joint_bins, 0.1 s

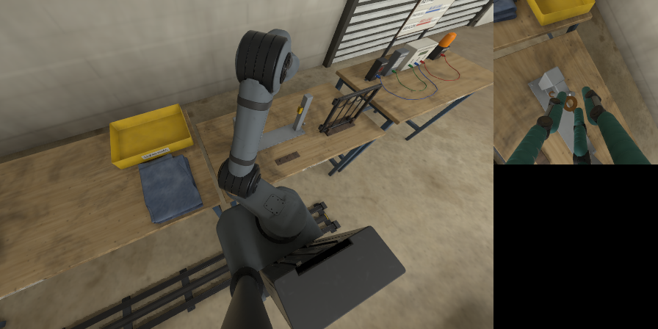R joints -28 76 19 107 29 53 -16, 580 -135 392, 53 14 -84, 81 21 55, 33. Torso joints 873. Base. Camera 0 141 929, 45 -20 -87, -41 -91 0

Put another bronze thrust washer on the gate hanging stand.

128 126 131 126 130 125 129 59 128 128 128 128
